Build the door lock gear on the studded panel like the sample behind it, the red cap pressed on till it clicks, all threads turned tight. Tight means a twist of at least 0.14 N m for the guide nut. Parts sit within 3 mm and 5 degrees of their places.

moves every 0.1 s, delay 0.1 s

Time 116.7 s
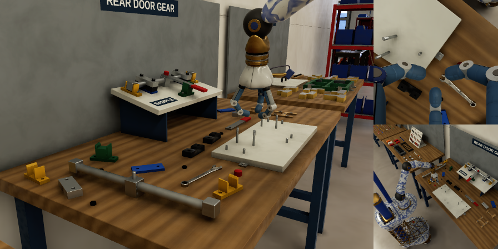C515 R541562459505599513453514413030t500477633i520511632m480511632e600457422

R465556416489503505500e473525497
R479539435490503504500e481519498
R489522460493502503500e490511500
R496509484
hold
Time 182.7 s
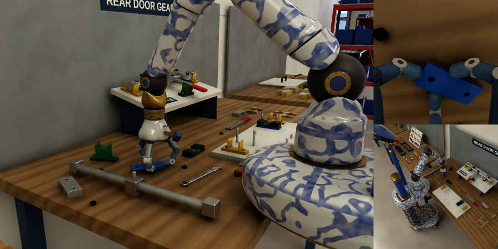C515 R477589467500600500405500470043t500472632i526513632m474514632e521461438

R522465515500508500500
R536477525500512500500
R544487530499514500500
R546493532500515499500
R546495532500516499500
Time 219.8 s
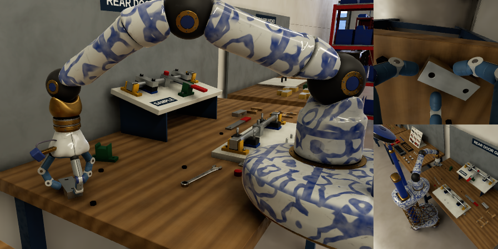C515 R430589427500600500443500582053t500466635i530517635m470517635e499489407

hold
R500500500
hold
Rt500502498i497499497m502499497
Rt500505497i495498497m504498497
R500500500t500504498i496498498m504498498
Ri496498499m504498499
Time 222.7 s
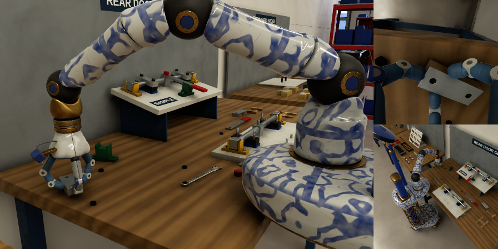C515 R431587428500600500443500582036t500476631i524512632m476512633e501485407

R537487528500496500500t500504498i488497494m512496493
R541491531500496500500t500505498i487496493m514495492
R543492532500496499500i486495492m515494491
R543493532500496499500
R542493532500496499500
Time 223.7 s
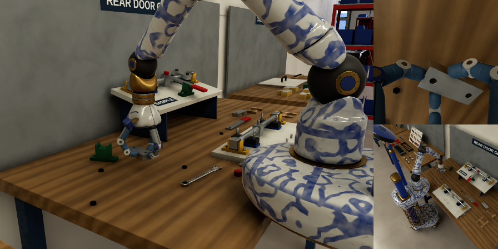C515 R475578460499600499432500573036t500476631i524512632m476512633e521458424

R543493533501497500500
R543493532501496499500
R542493532500496499500
R542493532500496499500
R542493532500496499500i485496492
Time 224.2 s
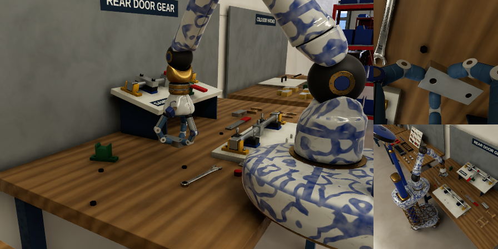C515 R500574479499600499426500567036t500476631i524512632m476512633e532451435

R542493532500496499500
R543493532500496500500
R543493532501496500500
R542493532501496499500e513498514
R542493532500496499500e511500515
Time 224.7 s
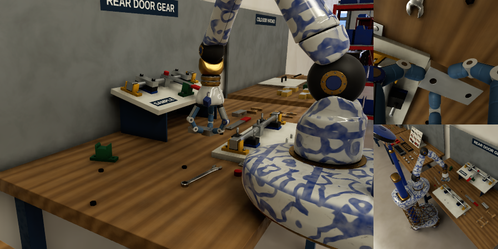C515 R521571494499600499421500562036t500476631i524513632m476512633e542449444

R542493532500497500500
R543494532500497500500
R542495531501496499500
R538497529501496499500m516495491
R528501521
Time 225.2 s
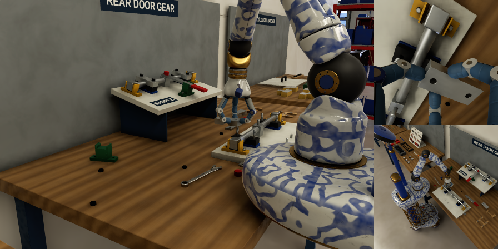C515 R544568511499600499417500556036t500476631i524513632m476512633e550450454

R517506512500499500500
R507505505
hold
hold
hold
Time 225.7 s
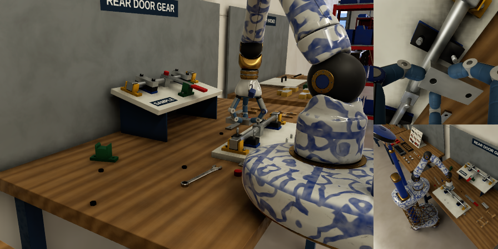C515 R550570516499600499416500555036t500476631i524513632m476512633e551451457

R503500491501499501500
R508500481502499501500t500504499i484496492m516495490
R510499476502499502500
R509500477501499502500
R506502484
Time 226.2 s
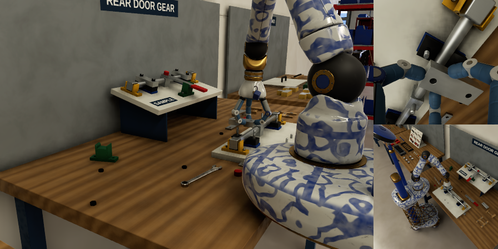C515 R553570508497600501415497553036t500476632i524513632m476512633e555447452

R504504492501500501500
R502506497
R501507499500500500500
Rt500503499
hold
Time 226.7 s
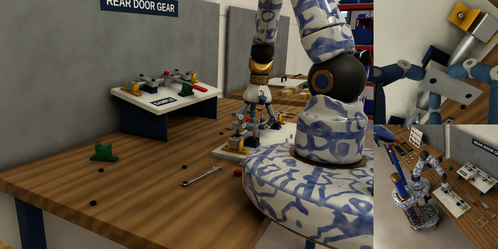C515 R554573505496600502415496553036t500476632i524513632m476512633e556447453

hold
R500506500
R500513500
R500513500
R500508500
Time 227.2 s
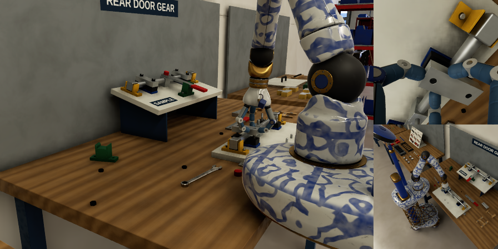C515 R554577505496600502415496553036t500476632i524513632m476512633e555449456

R500504500i484497491
hold
hold
Rm517495489
hold
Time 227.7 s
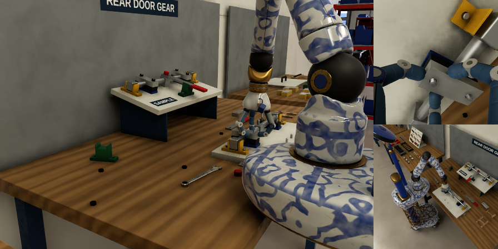C515 R554579505496600502415496553036t500476632i524513632m476512633e555449457

hold
hold
Rt500503500
hold
hold
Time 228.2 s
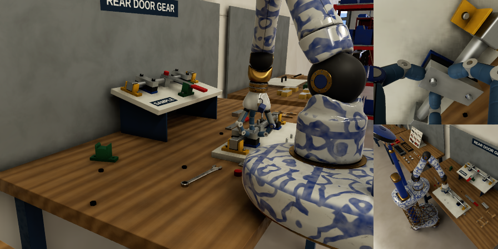C515 R554578505496600502415496553037t500476632i524513632m476512633e555449457

Rt500502499i488496494m513496493
Rt500501499i496499498m505499498
Rt500499500i501500500m499500500
Rt500499500i501501500m499501500
Rt500498500i502501500m498501500
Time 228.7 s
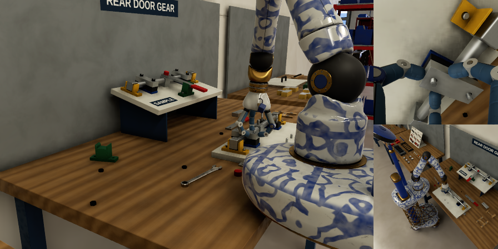C515 R554578505496600502415495553039t500475632i525513633m475513633e555449457

Rt500497500i502502500m498502500
Rt500494501i504503502m496503501
Rt500494502i502502502
Rt500496501i501502501m498502501
hold
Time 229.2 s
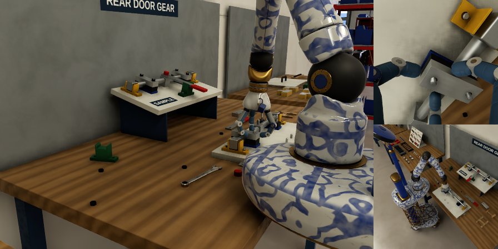C515 R554578505496600502415495553050t500468634i529516634m471516634e555449457

Rt500499500
hold
R500499500
R500498500
R499496499
R496485498
R490474497500499500500
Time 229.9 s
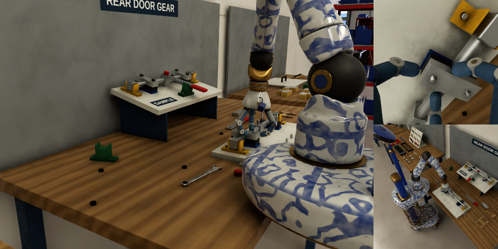C515 R554575504496600502415495553050t500467634i528516634m471516634e555448454

R473476495500497500500
R456487493499496499500
R447497492499496499500
R446502490500496500500
R446503490500496500500
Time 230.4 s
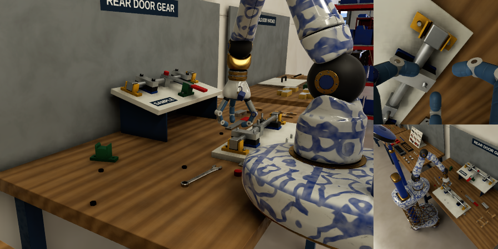C515 R532569501497600502412497547050t500467634i528516634m471516634e548447447

R446503491500495500500e474510494
R446503491500495500500e473511494
R446503490500495500500e475512495
R447503490500496501500e476513496
R447503491500496501500
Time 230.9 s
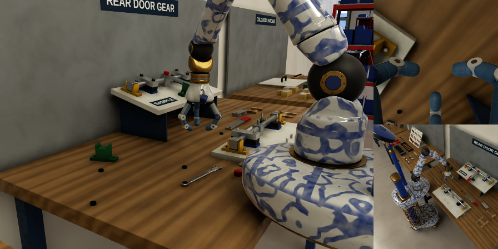C515 R503571496499600501408498540050t500467634i528516634m471516634e534453444

R447503491500495500500
R446503491500495500500
R446503490500495501500
R447504490500496501500
R447504491500496500500
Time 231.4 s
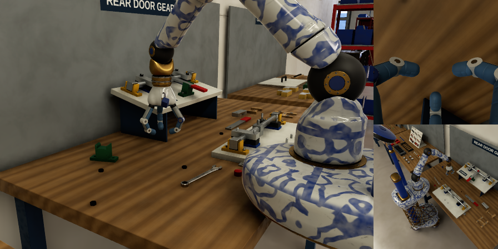C515 R471573491499600501405499531050t500467634i528516634m471516634e520463442

R447503491500495500500
R447503491500495501500
R447503491499496501500
R448504491499496500500
R452506492500496500500
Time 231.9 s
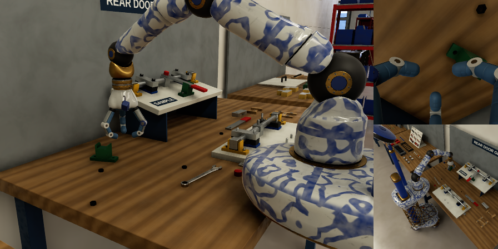C515 R443575486501600500403501523050t500467634i528516634m471516634e507482443

R465509494500497501500
R480510497500498501500
R492507500
hold
hold
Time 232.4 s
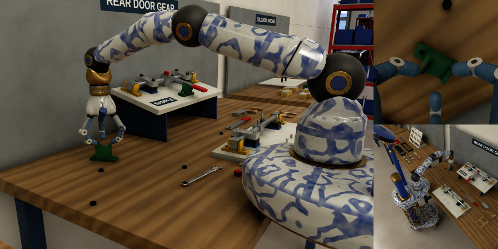C515 R435578485501600500402501521050t500467634i528516634m471516634e502494445

hold
hold
R502505498t500502499i498499499m502499499
R503511497500500501500t500503499i497498499m504498499
R502514497t500501499i499499499m502499499
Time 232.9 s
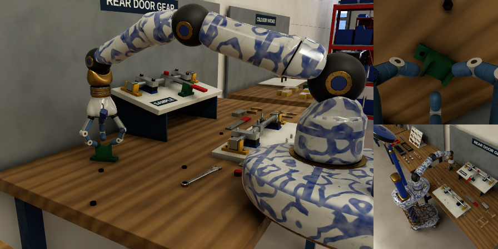C515 R436581484500600500402500521047t500469633i527516633m473515633e502493444

R501515499t500502499i497498498m503498498
R501515500t500500499i500500499m499501499
R500513500t500499500m499501500
R500507500
R500502500
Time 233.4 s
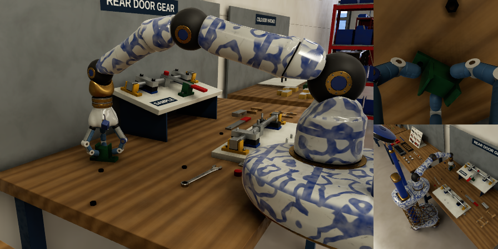C515 R436587484500600500402500521046t500469632i526515632m473515632e501496445

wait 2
Rt500502500i498499500m502499500
Rt500504500i496498500m504497500
hold
Rt500505500i496498500m504497500
Rt500505500i496498500m504498500
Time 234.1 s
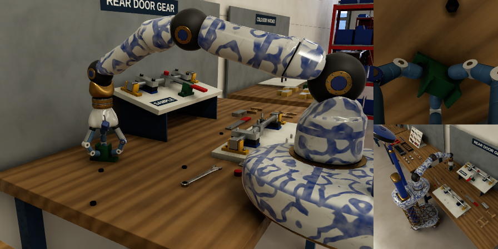C515 R436588484500600500402500521037t500473632i523513632m477513633e501496445

Rt500504500i496498500m505498500
Rt500501500i501500500m505498500
Rt500499499i498499499m502499499
Rt500502498i495497497m504498497
Rt500504498i492496496m505497496
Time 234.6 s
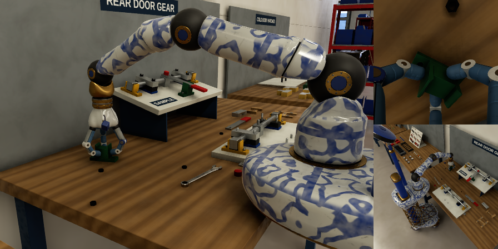C515 R436588484500600500402500521032t500476632i521512632m480511633e501496445

hold
hold
Rm506498497
hold
Rt500502499
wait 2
R500491500m507498496
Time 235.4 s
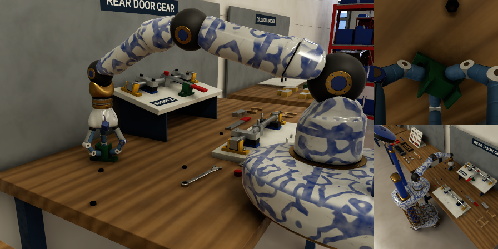C515 R436588484500600500402500521031t500476632i521511632m480510632e501496445

R500480500
R501465500
R505456501500499500500t500503499e507477494
R518456505500495500500t500503498i492497496m508497495
R532465509500492500500t500504498i491497495m509497495
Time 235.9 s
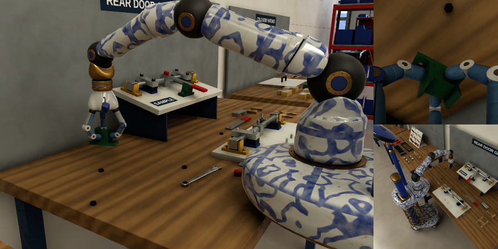C515 R439570485499600500402499518031t500477632i521511632m480510632e505484443

R545479513500489499500i490496495
R552493514500488499500
R555499515500487499500
R555500516500487499500
R555499516500487499500
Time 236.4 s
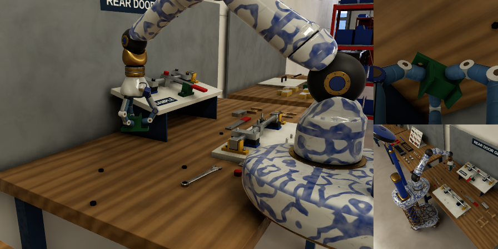C515 R469565493499600500400499493030t500477631i521511632m480510632e520465444

R555499516500487499500i490497495
R555499516500487499500m510497494
R555500516500487499500
R554500515500487499500
R554499515500487499500
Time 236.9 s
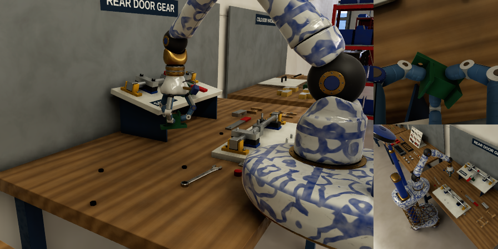C515 R495565500499600500404499471030t500477631i521511632m480511632e536454448

R554499516500487500500
R554499516500487500500i490497494
R554500516500487499500
R555500516500487499500e520494506
R555499516500487499500e520494506
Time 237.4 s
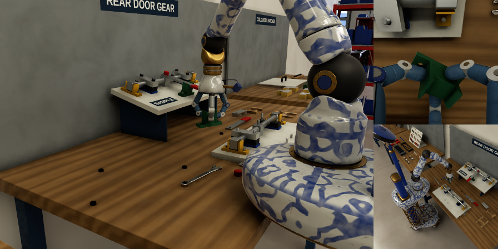C515 R525566508499600499414498449030t500477631i521511632m480510632e550449453

R554499515501487499500t500503499
R554500515501486499500i489497494
R554500515500486500500
R554500516500487500500
R555499516500487499500
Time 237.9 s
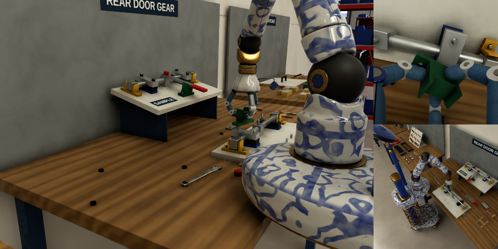C515 R554566516498600499429498429030t500477632i521511632m480510632e562448457

R555500515500487499500
R553502515500487499500
R547512514500488500500m511497494
R539523511500491500500
R523525506501495499500
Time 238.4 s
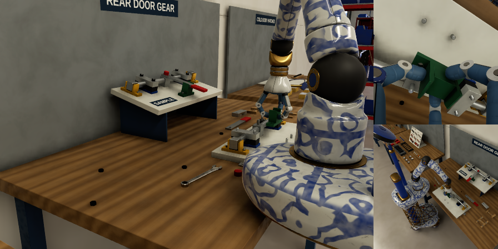C515 R580571523498600498447498415030t500477632i521511632m480510632e574452466

R508521502501498499500
R500512500
hold
hold
R500499499
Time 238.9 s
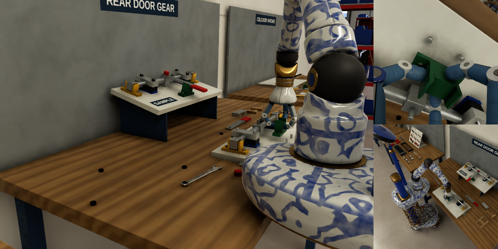C515 R583577524499600499448499414030t500477632i521511632m480510632e575455470

R502499499
R510500496499500500500e510499499
R518500492498500500500e518499499
R519502492498500501500t500502500e517500499
R514504494e512501501
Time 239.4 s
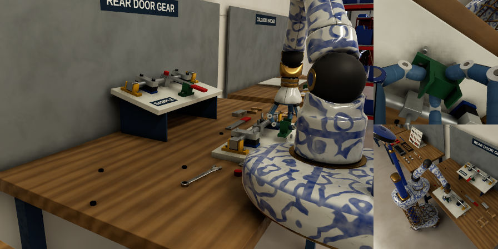C515 R589578521498600497448496415031t500477632i521511632m480510632e580454470

R507506497499500500500e508503503
R502507499t500503499e506504504
R500509500e506505505
R500509500e505504505
R500505499
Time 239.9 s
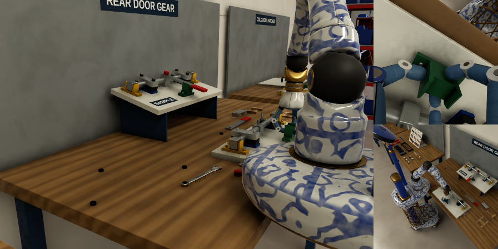C515 R590582520499600496448496415030t500477632i521511632m480510632e584457472

hold
Rt500502499
R500500500
Ri491498495m509498495
Rt500501500i497499499m503499499
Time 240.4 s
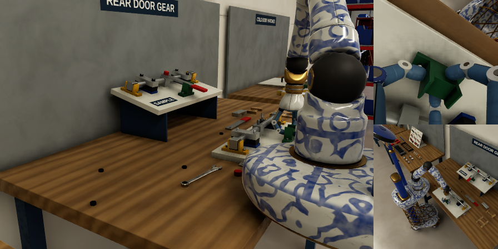C515 R590583520499600496448496415031t500477632i521511632m480511633e584457472

Rt500499500i501500500m499500500
Rt500498500i501501500m499501500
Rt500498500i502501500m498501500
Rt500497500i502501500m498502500
Rt500494500i505503500m495503500
Rm495503500
Rm496503500
hold
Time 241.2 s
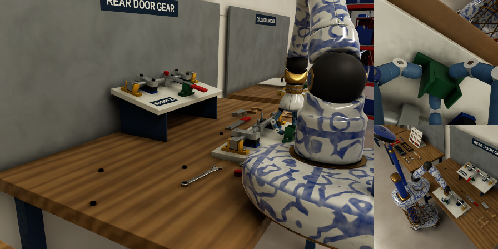C515 R590583520499600496448496415044t500470632i526514633m474514633e584457472

Ri500501500
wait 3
R500498500
R500490500
R500481501
R500474501
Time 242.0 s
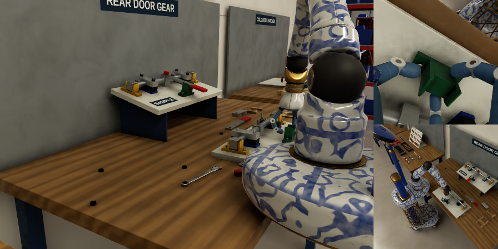C515 R590580520499600496448496415046t500469632i527515633m473515633e584455470

R500472501
R500478499
R500486499
R500494499
R500498500
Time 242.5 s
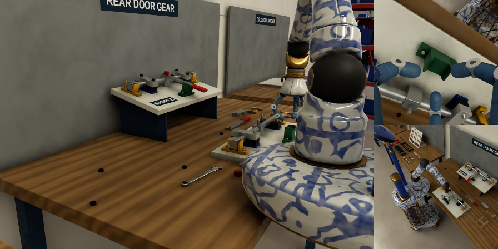C515 R590569520499600496448496415046t500469632i527515633m473515633e583450464

hold
R500500500
hold
B500498500
B499495500
B498491500
B497487500
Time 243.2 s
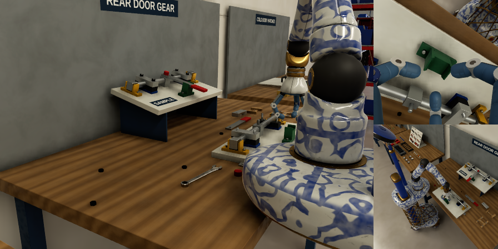C515 R591569521499600496448496415046t500469632i527515633m473515633e584450466

B497484500
B496481500
B496477500
B495473500
B494470500
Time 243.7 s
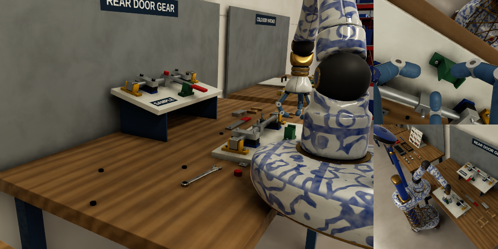C515 R598569529499600496448496415046t500469632i527515633m473515633e592450474

B493468500
B493465500
B493463500
B492460500
B492458500
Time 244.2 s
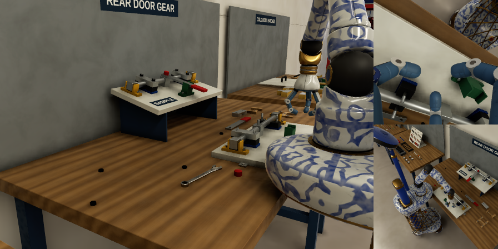C515 R611569543499600496448496415046t500469632i527515633m473515633e605450488

B491456500
B491455500
B491453500
B491452500
B490451500
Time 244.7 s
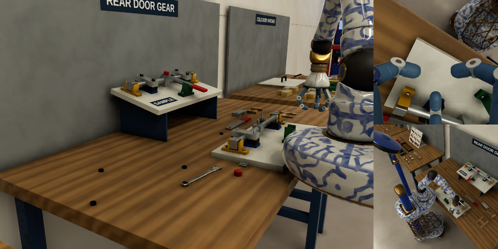C515 R628569561499600496448496415046t500469632i527515633m473515633e622450507

B490450500
B490450500
B490450500
B490451500
B490451500
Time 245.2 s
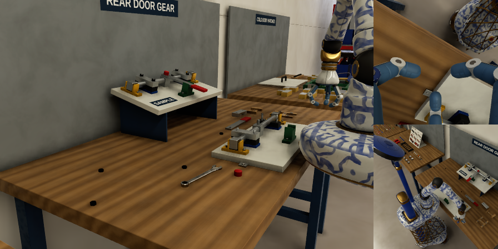C515 R646569581499600496448496415046t500469632i527515633m473515633e641450527

B491452500
B491453501
B491454501
B491456500
B492458499
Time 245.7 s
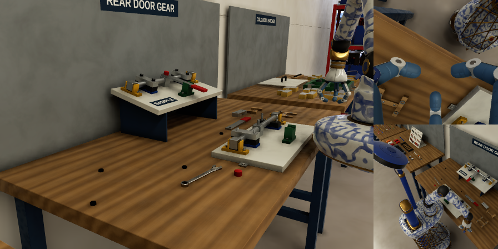C515 R666569602499600496448496414046t500469632i527515633m473515633e658450546

B492460500
B492462500
B493464500
B494467500
B494470500
